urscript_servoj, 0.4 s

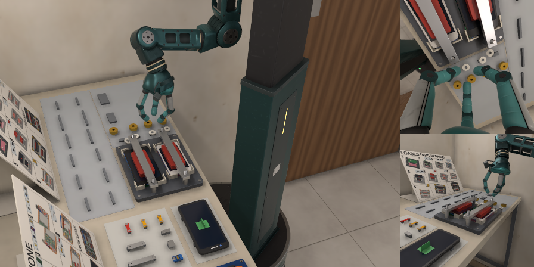R joints -60 -7 109 36 -114 63, 152 253 83, 7 16 -98, 99 9 8, 31, tips 0 -24 153, 20 12 153, -21 12 153. Torso joints 825. Base. Camera -661 1200 1030, 43 -64 -63, -82 -58 3
servoj([-1.0527, -0.1240, 1.9092, 0.6324, -1.9828, 1.1039])
rq_move(202)
set_thumb([0.000, -0.024, 0.153])
set_index([0.020, 0.012, 0.153])
set_middle([-0.021, 0.012, 0.153])
set_torso([0.825])
set_base([0.000, 0.000, 0.0000])

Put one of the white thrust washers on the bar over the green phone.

servoj([-0.9958, -0.1916, 1.8113, 0.6687, -1.8498, 1.3043])
set_base([0.000, 0.000, 0.0001])
